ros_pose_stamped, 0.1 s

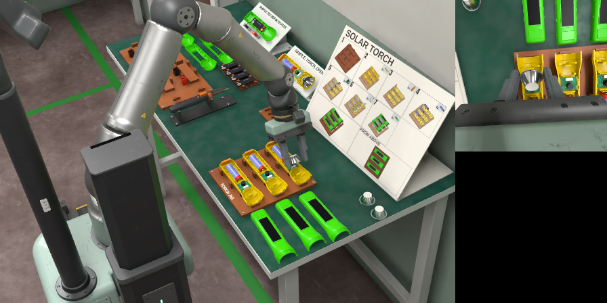R 58 -475 76, -35 0 -94, -2 100 0, 39. Camera -1019 140 1206, 70 -28 -66, -44 -90 -9
pose: {position: {x: 0.0583, y: -0.4746, z: 0.0757}, orientation: {x: 0.010, y: -0.984, z: 0.000, w: 0.178}}
gripper: {position: 0.0388}

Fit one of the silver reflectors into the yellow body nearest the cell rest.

pose: {position: {x: 0.0438, y: -0.4752, z: 0.0779}, orientation: {x: 0.009, y: -0.946, z: 0.002, w: 0.323}}
gripper: {position: 0.0366}
